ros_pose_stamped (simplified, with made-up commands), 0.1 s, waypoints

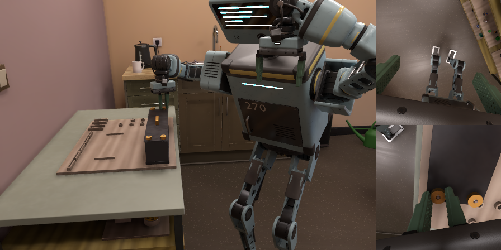R 230 -476 125, 0 0 -100, 90 -44 0, 21. L 401 161 353, 0 0 -100, 0 -100 0, 110. Base. Camera 1254 519 546, -72 -60 -34, -63 78 -3
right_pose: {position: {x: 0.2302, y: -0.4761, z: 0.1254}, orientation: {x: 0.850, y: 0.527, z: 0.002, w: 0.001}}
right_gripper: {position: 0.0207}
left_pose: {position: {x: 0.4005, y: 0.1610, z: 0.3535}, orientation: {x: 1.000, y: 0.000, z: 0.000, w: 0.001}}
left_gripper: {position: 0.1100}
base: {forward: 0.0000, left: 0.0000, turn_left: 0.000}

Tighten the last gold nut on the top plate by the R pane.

right_pose: {position: {x: 0.2311, y: -0.4760, z: 0.1257}, orientation: {x: 0.951, y: 0.309, z: 0.001, w: -0.001}}
right_gripper: {position: 0.0000}
left_pose: {position: {x: 0.4008, y: 0.1613, z: 0.3539}, orientation: {x: 1.000, y: 0.000, z: -0.001, w: 0.001}}
base: {forward: -0.0004, left: -0.0003, turn_left: 0.000}
